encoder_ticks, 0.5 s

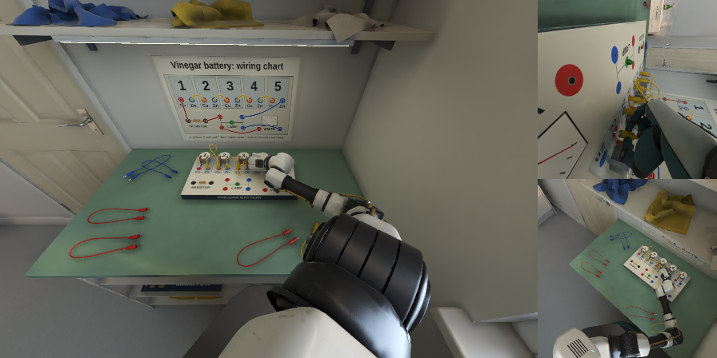R joints -5 49 95 29 -29 -42, 503 -544 907, 50 -61 -61, 77 63 0, 1, tips 15 35 106, 19 56 108, 6 45 63, -10 43 56, -22 42 51. Torso joints 380. Base. Head -50 45. Camera 51 -68 1483, 44 -54 -72, -77 -64 1
1995,2611,3125,2381,1723,1567,1,15,35,106,19,56,108,6,45,63,-10,43,56,-22,42,51,380,0,0,2048,1473,2560

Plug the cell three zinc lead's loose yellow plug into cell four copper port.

1996,2605,3120,2381,1728,1561,0,19,46,100,21,45,101,6,44,63,-10,43,56,-21,41,51,380,0,0,2048,1474,2560
